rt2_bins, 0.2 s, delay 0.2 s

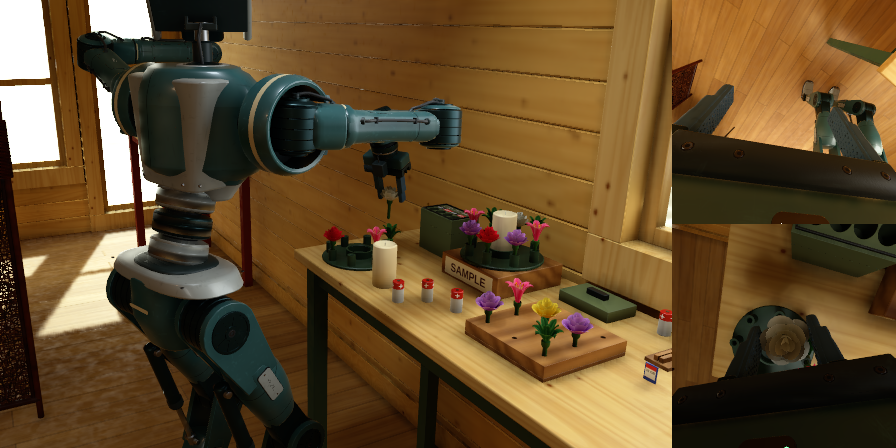R 544 -82 164, 31 3 -95, 12 -99 0, 51. L 381 439 296, 0 0 -100, 0 -100 0, 110. Base. Camera -777 -1066 595, 71 63 -30, 67 -75 1

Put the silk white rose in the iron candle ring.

0 129 129 116 128 127 129 143 128 128 128 128 128 128 0 128 128 128
